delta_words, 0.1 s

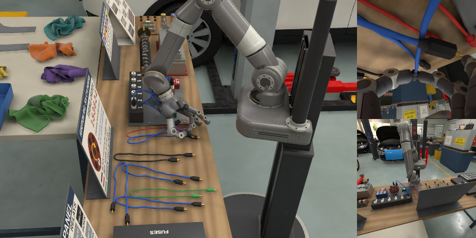R 78 1140 1435, 52 79 -32, 66 -13 74, 9, tips 0 -20 158, 30 95 176, 0 12 160, -30 95 176. Base. Camera 1171, 2 60 80, 100 -3 0

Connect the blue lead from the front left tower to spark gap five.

R right 22 up 5 away 5 tipaway 0 close 9t500516490i500500500m500476484r500499500 B500500500
